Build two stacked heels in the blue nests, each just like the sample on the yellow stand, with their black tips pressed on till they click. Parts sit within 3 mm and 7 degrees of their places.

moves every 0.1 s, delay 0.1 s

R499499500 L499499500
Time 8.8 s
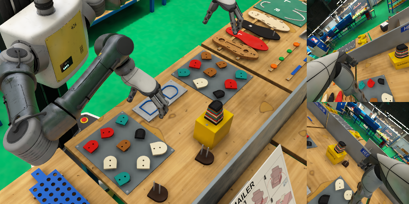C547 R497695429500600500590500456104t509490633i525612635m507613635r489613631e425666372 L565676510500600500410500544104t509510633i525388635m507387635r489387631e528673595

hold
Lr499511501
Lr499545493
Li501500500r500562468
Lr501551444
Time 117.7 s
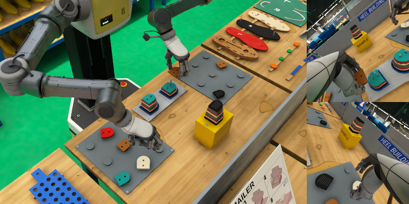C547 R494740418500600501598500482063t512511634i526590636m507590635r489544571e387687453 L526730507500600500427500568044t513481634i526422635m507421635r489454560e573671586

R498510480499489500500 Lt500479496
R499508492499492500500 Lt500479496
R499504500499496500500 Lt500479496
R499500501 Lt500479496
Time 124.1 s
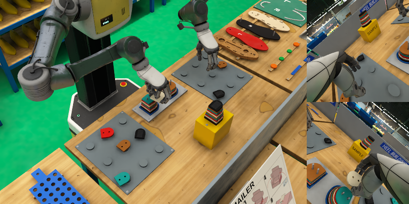C547 R507730474501600500581499442042t514520634i526579635m507578635r489547560e405692451 L562738530500600500445500584057t513486634i526413636m507412636r489457571e585674632

R508499538501509501500t501520496 L540509529500506500500
R505499526t501520496 L536510526500506500500
R502500515t501520496 L528510521500506500500
R500500507t501520496 L516510513500506500500
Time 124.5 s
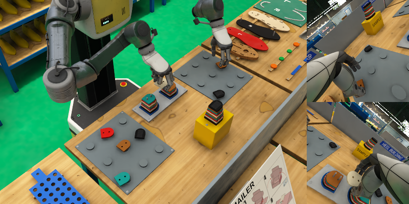C547 R511730490501600500573500432042t514520634i526579635m507578635r489547560e422696453 L578742542500600500453500588057t513486634i526413636m507412636r489457571e583672650

Rt500520496 L506508505500506500500
R499499500t500520496
Rt500520496 L499500500
Rt500520496
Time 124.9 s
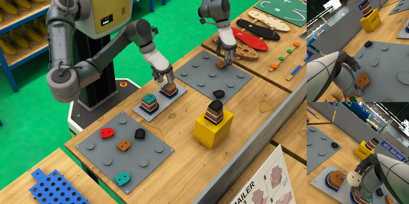C547 R511730492500600500573500432042t514520634i526579635m507578635r489547560e424696453 L583745545500600500460500592057t513486634i526413636m507412636r489457571e582673655

Rt500520496
Rt500520496
Rt500520496
R498500499t500520496 L498499499
Rt500520496 L498499498
Rt500520496
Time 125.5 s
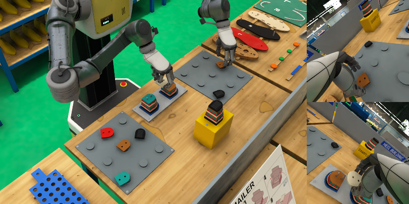C547 R511730491500600500573500432042t514520634i526579635m507578635r489547560e424696453 L583745545500600500460500592057t513486634i526413636m507412636r489457571e582673655

Rt500520496
Rt500520496
Rt500520496
Rt500520496
Rt500520496
Rt500520496
Rt500520496
R499499500t500520496
R504500505t500520496
R512500514500501500500t500520496
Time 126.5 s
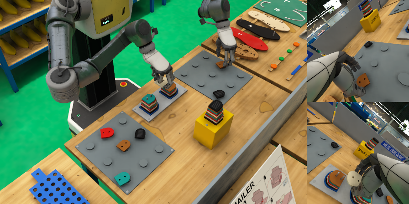C547 R511730491500600500573500432042t514520634i526579635m507578635r489547560e424696453 L583745545500600500460500592057t513486634i526413636m507412636r489457571e582673654

R517502519t500520496
R517504519499501500500t500521496
R511506515t500520496
R505506508t500520496
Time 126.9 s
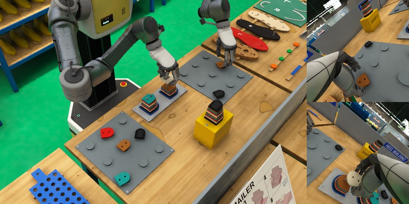C547 R518732498500600500572500431042t514521634i526579635m507578635r489547560e434698455 L583745545500600500460500592057t513486634i526413636m507412636r489457571e582673654

R501506503t500520496
R499505501t500520496
R499504500t500520496
R499503500t500520496
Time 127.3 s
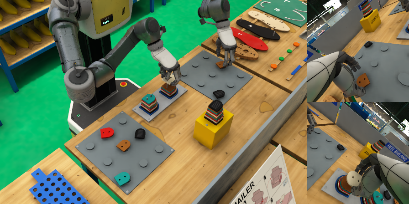C547 R519734500500600500572500431042t514520634i526579635m507578635r489547560e437700457 L583745545500600500460500592057t513486634i526413636m507412636r489457571e582673654

R499502500t500520496e497499498
R499503500t500520496
Rt500520496
Rt500520496
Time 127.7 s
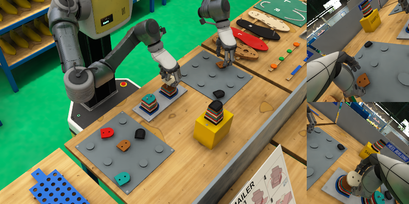C547 R519736499500600500572500431042t514520634i526579635m507578635r489547560e437700456 L583745545500600500460500592057t513486634i526413636m507412636r489457571e582673654

Rt500520496i499490498
Rt500520496
Rt499520496
R498506501t499520496
R499518501t499520496
R499522500t500510499i499495500m500495499
R499514500t500499500i500499500m500499500
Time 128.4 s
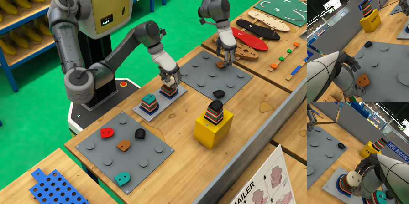C547 R519739500500600500572500431042t514520634i526579635m507578635r489547560e436703457 L583745545500600500460500592057t513486634i526413636m507412636r489457571e582673654

R499505500i500501500m500501500
hold
Rt500501500i500501500m500501500
Rt500499500i500501500m500501500
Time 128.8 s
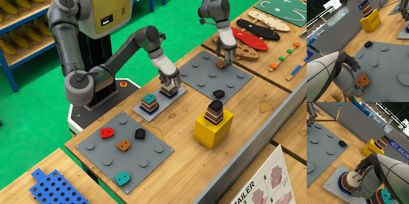C547 R519743500500600500572500431045t513518634i526580636m507580636r489547560e435705457 L583745545500600500460500592057t513486634i526413636m507412636r489457571e582673654

R498493500t500497500i500503500m500503500
R498482500t499494500i500507500m500508500r500498504
R493473495500502500500t499494500i500508500m500509500r500499505
R482470486500506500500t499497500r500499506
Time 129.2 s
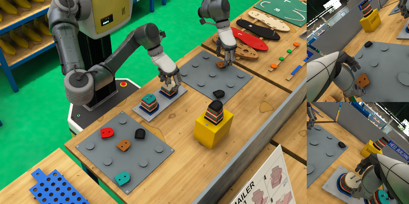C547 R519739499500600500572500431055t513514634i526586636m507586636r489546562e436704457 L583745545500600500460500592057t513486634i526413636m507412636r489457571e582673654

R471476476500509500500r500499506e470481488
R462487468500509500500
R460496466500509500500r500498504
R463499469500508500500
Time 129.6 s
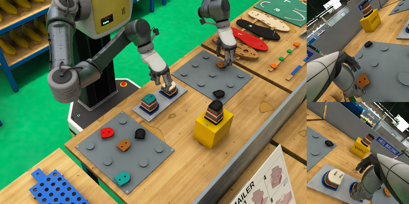C547 R507731489500600500564500423061t512512634i526589636m507590636r489544569e425696453 L583745545500600500460500592057t513486634i526413636m507412636r489457571e582673654

R467499472500507500500e463528503
R466499471500507501500e473573516
R461502466500509501500e473582523
R457506462500510501500e465557522 L499499500
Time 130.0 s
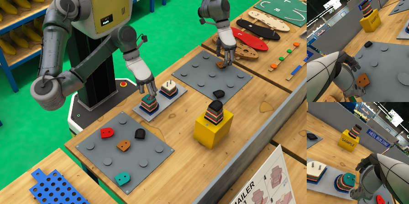C547 R493730476501600501555500417061t512512634i526589636m507590636r489543571e408708454 L583745545500600500460500592057t513486634i526413636m507412636r489457571e582673654

R456509463499510501500e456530516
R457512465499510501500e445497507
R458515465499510501500e435471502
R458515465499510500500e436466506
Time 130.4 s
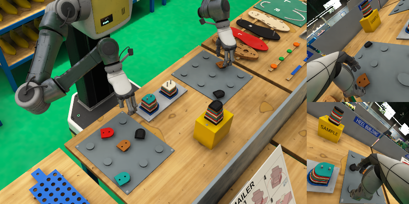C547 R475735461500600501543501410061t512512634i526589636m507590636r489543571e389722461 L583745545500600500460500592057t513486634i526413636m507412636r489457571e582673654

R458515465499509500500
R463515469499509500500
R469514474499509500500
R480513484500509500500
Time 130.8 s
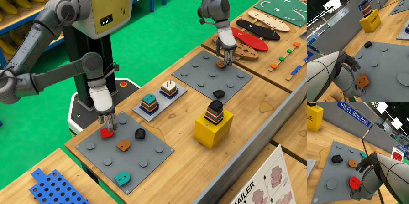C547 R459741447500600500531500405061t512512634i526589636m507590636r489543571e365712465 L583745545500600500460500592057t513486634i526413636m507412636r489457571e582673654

R490511493500509500500
R497506498499506500500
hold
hold
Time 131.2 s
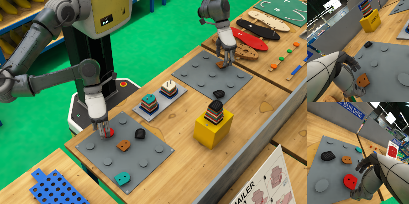C547 R455745444501600500521500402061t512512634i526589636m507590636r489543571e362713467 L583745544500600500460500592057t513486634i526413636m507412636r489457571e582673654

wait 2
R500500501
hold
R500499501
hold
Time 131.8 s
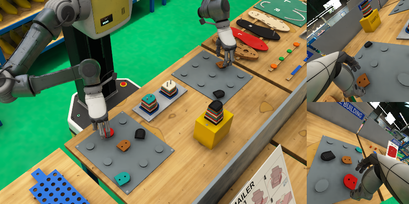C547 R455745444500600500521500402061t512512634i526589636m507590636r489543571e362713467 L583745544500600500460500592057t513486634i526413636m507412636r489457571e582673654

hold
R499507501t500501500i500499500m500499500
R499515501500501500500
R499517502t500507500i500497500m500497500r500500499
R500513501500500500500t500501500i500499500m500498500r500501500
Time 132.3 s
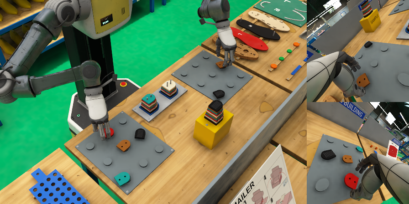C547 R455748444500600500521500402060t512513634i526589636m507589636r489543571e362715468 L583745545500600500460500592057t513486634i526413636m507412636r489457571e582673654

R500508501t500503500i500496500m500496500
R500504501t501504500i500495500m500495500r500500501
Ri500495500m500494500
Rt501504500i500495500m500494500
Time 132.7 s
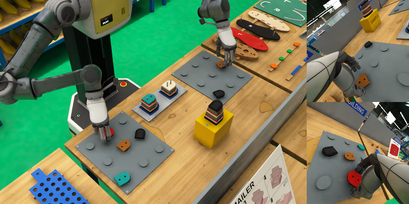C547 R455752444500600500521500402051t513517634i526584636m507585636r489544571e362717469 L583745544500600500460500592057t513486634i526413636m507412636r489457571e582673654

Rt501504500i500494500m500494500
Ri500494500m500494500
Rt500501500i500499500m500499500
Rt501508499i499497499m500497499r500500499
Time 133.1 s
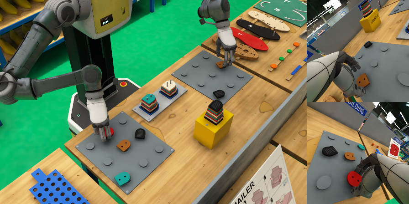C547 R456753444500600500521500402042t514520634i526579636m507578636r489543572e362717469 L583745544500600500460500592057t513486634i526413636m507412636r489457571e582673654

Rt501517497i499494498m500494497r500500497
Rt502521496i499490498m500491497r500500497
Rt501520496r500500497
R499494501t501521495i499489498m499489497r500500497
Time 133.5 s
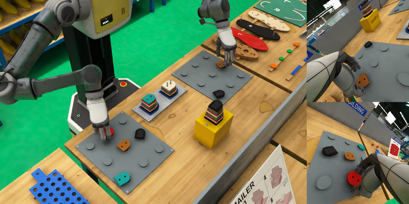C547 R456753444500600500521500402040t514522634i526578635m507578635r489543569e362717469 L583745544500600500460500592057t513486634i526413636m507412636r489457571e582673654

R500487502t501520495r500500497
R507478507500499500500t501520495r500500497
R517473515500498500500t501520496m500490497r500501497e523494486
R528474524500493500500t501521496r500501497
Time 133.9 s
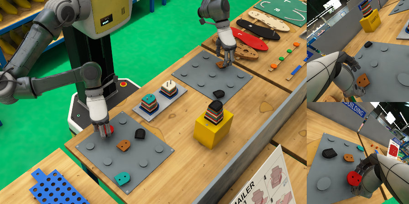C547 R456748445500600500521500402039t514522634i526578635m507577635r489543565e363716468 L583745544500600500460500592057t513486634i526413636m507412636r489457571e582673654

R536477531500488500500t501521495r500501497
R540479535500486500500t501521495e545499483
R540480536501485500500t501521495r500501498e550503486
R540480536501485500500t501521495r500502499e556517492
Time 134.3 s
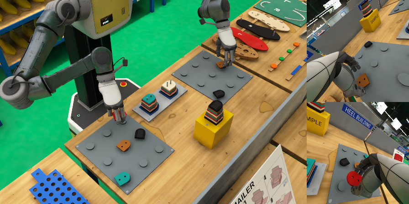C547 R470738456500600499534499406039t514522634i526578635m507577635r489545561e378715461 L583745544500600500460500592057t513486634i526413636m507412636r489457571e582673654

R540482536501485500500t501521495e559518496
R542486537500485500500t501521495e553496492
R543492537500485500500t501521495e543473487
R543495537500485499500t501521495e538464487
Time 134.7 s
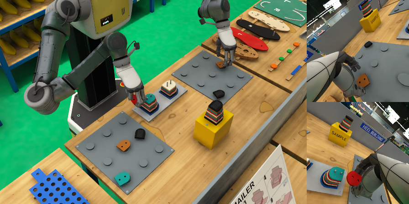C547 R487732471499600500554500416039t514522634i526578635m507577635r489547560e401719458 L583745544500600500460500592057t513486634i526413636m507412636r489457571e582673654

R541497536501486499500t501521495e540473493
R536498532501488499500t501521495e538487499
R530499527501490499500t501521495e535498504
R520499519t501521495e524498503
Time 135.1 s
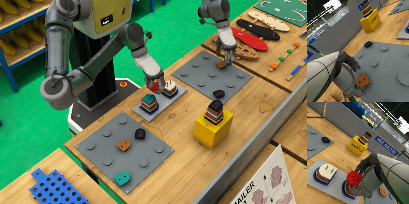C547 R504730486499600499569500428039t514522634i526578635m507577635r489547560e418708454 L583745545500600500460500592057t513486634i526413636m507412636r489457571e582673654

R512500511t501521495e514495501
R505499505t501521495e505495499
Rt501521495
Rt501521495
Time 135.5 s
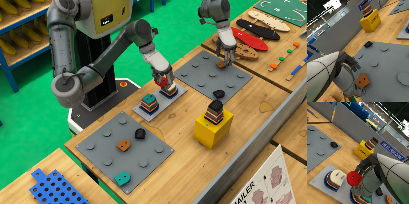C547 R511730491500600500573500431039t514522634i526578635m507577635r489547560e426706455 L583745545500600500460500592057t513486634i526413636m507412636r489457571e582673654

Rt501521495
Rt501521495
Rt501521495i499490498
R498499500t501521495
Rt501521495
Rt501521495
R499500500t501521495
Rt501521495
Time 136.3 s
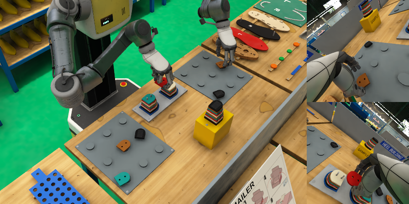C547 R511730491500600500572500431039t514522634i526578635m507577635r489547560e426706455 L583745545500600500460500592057t513486634i526413636m507412636r489457571e582673654

Rt501521495
R503499505t501521495e506497500
R511500513t501521495e518490501 Le501498497
R517501519500501500500t501521495e527484503
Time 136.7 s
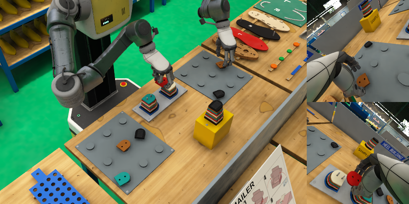C547 R512730492500600500572500431039t514522634i526578635m507577635r489547560e426705455 L583745545500600500460500592057t513486634i526413636m507412636r489457571e582673654

R517504519t501521495e525483503
R512506514t501521495e518487503
R506506507t501521495
R501505502t501521495
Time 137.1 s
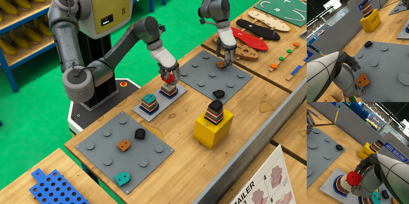C547 R518733499500600500572500430039t514522634i526578635m507577635r489547560e436699456 L583745545500600500460500592057t513486634i526413636m507412636r489457571e582672654

R499504501t501521495
R499504501t501521495
R499503500t501521495
R499503500t501521495
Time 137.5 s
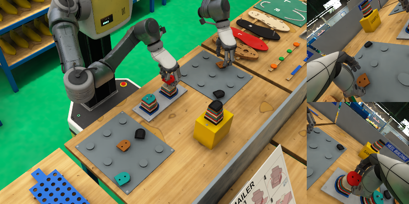C547 R519735499500600500572500430039t514522634i526578635m507577635r489547560e436700456 L583745545500600500460500592057t513486634i526413636m507412636r489457571e582672654

R499502500t501521495
R499502500t501521495
Rt501521495
R498500500t501521495
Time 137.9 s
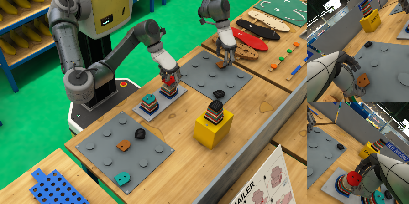C547 R519736499500600500572500430039t514522634i526578635m507577635r489547560e436701457 L583745545500600500460500592057t513486634i526413636m507412636r489457571e582672654

Rt501521495
Rt501521495
R499504501t501521495
R499513501t501521495
R499516500t500511498i499495499m500495499
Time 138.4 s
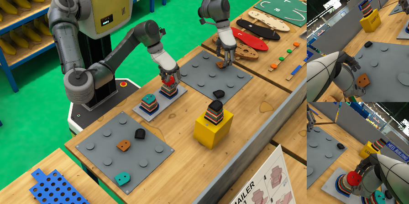C547 R519737499500600500572500430039t514522634i526578635m507577635r489547560e436702457 L583745545500600500460500592057t513486634i526413636m507412636r489457571e582672654

R499510500t500499500i500499500m500499500
R499504500i500501500m500501500
hold
Rt500501500i500501500m500501500
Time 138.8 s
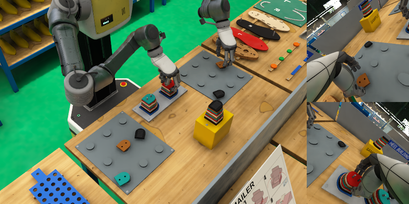C547 R519741499500600500572500430043t513519634i526579635m507578636r489547560e435705457 L583745545500600500460500592057t513486634i526413636m507412636r489457571e582672654

Rt500499500i500501500m500501500
R499493500t500497500i500504500m500504500
R498482499500501500500t499494500i500507500m500508500r500498504
R495474491t499494500i500508500m500508500r500499506
R489474476500502500500r500499506
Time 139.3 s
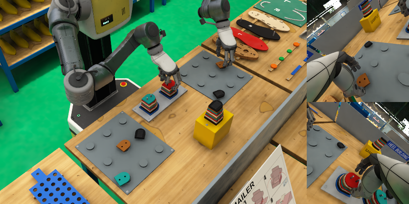C547 R518737499500600500571500430054t513515634i526585635m507585636r489545563e436703457 L583745545500600500460500592057t513486634i526413636m507412636r489457571e582672654

R482481461500502500500r500499506e463481488
R477491451500502500500e450486488
R476497447500502500500r500499503e447489491
R476499446500502500500e450490495
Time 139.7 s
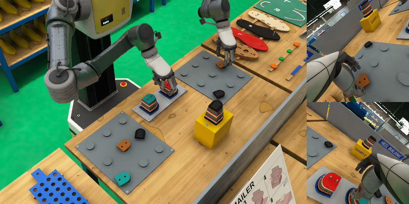C547 R511731482500600500570500428060t512513634i526589635m507588636r489544570e422696453 L583745545500600500460500592057t513486634i526413636m507412636r489457571e582672654

R477500446500503500500e451491497
R476502446e454491500
R476504446499502499500
R476506447499502499500
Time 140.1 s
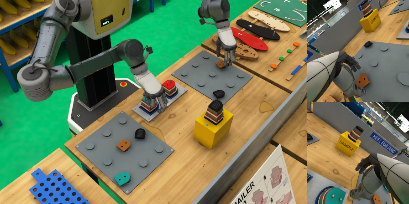C547 R502732460499600501567501426060t512512634i526589635m507588636r489544571e402692451 L583745545500600500460500592057t513486634i526413636m507412636r489457571e582673654

R476508447500503500500
R477508447500503500500
R477508447
R477508447499502499500e482494504
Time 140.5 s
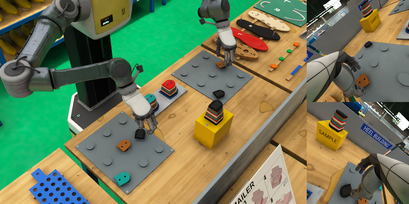C547 R493735437500600501565501424060t512512634i526589635m507588636r489544571e387689453 L583745545500600500460500592057t513486634i526413636m507412636r489457571e582672654

R476508447499503500500e485495504
R476508448499503500500e489496503
R477507447499502500500
R477508448499502500500
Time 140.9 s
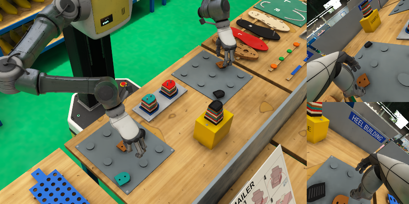C547 R483739415500600501562501422060t512512634i526589635m507588636r489544571e380687455 L583745544500600500460500592057t513486634i526413636m507412636r489457571e582672654

R479507452499503500500
R482509459
R488509471499502499500
R493509486499502499500
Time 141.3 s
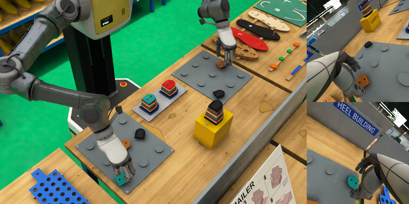C547 R475743395500600501560501420060t512512634i526589635m507588636r489544571e379687455 L583745544500600500460500592057t513486634i526413636m507412636r489457571e582673654

R498507496499502500500
hold
hold
hold
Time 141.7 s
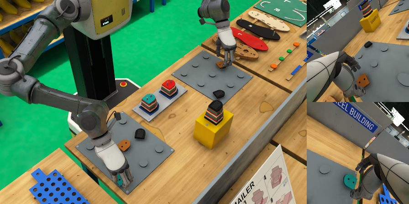C547 R474745393500600500559500419060t512512634i526589635m507588636r489544571e379689455 L583745544500600500460500592057t513486634i526413636m507412636r489457571e582673654

hold
hold
hold
R500498502
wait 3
